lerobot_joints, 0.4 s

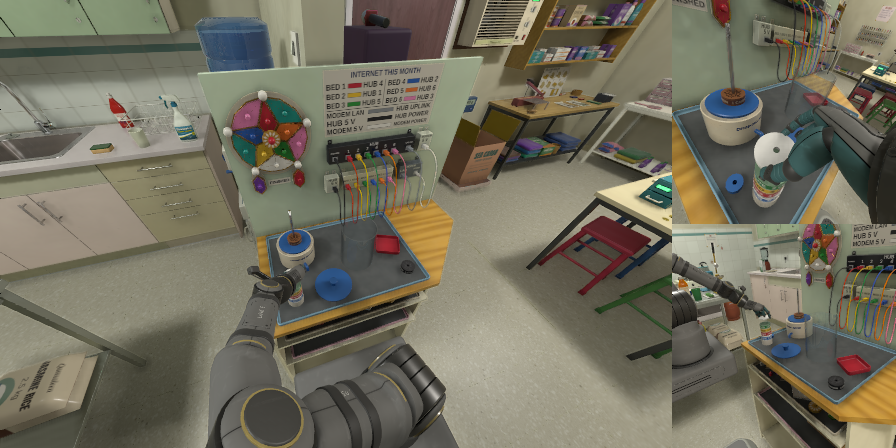R joints -106 47 -72 129 -7 21 132, 438 146 154, 50 19 -85, 37 -93 1, 35, tips 12 7 105, 13 71 105, 6 38 52. Torso joints 570. Base. Head -18 44. Camera 17 135 766, 68 -22 -69, -31 -95 0
{"j1.pos": -105.7, "j2.pos": 47.2, "j3.pos": -71.6, "j4.pos": 128.8, "j5.pos": -7.2, "j6.pos": 21.5, "j7.pos": 132.0, "grip.pos": 43, "thumb_x.pos": 12.4, "thumb_y.pos": 7.1, "thumb_z.pos": 104.9, "index_x.pos": 13.2, "index_y.pos": 70.7, "index_z.pos": 105.3, "middle_x.pos": 5.6, "middle_y.pos": 38.0, "middle_z.pos": 52.2, "t1.pos": 569.8, "forward.pos": 0.0, "left.pos": 0.0, "turn_left.pos": 0.0, "pan.pos": -18.0, "tilt.pos": 44.0}

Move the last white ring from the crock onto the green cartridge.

{"j1.pos": -103.5, "j2.pos": 50.7, "j3.pos": -67.2, "j4.pos": 128.9, "j5.pos": -4.9, "j6.pos": 18.7, "j7.pos": 133.8, "grip.pos": 24, "thumb_x.pos": 13.4, "thumb_y.pos": 11.1, "thumb_z.pos": 104.9, "index_x.pos": 13.2, "index_y.pos": 66.7, "index_z.pos": 105.3, "middle_x.pos": 5.6, "middle_y.pos": 38.1, "middle_z.pos": 52.1, "t1.pos": 569.8, "forward.pos": 0.0, "left.pos": 0.1, "turn_left.pos": 0.0, "pan.pos": -17.9, "tilt.pos": 44.0}
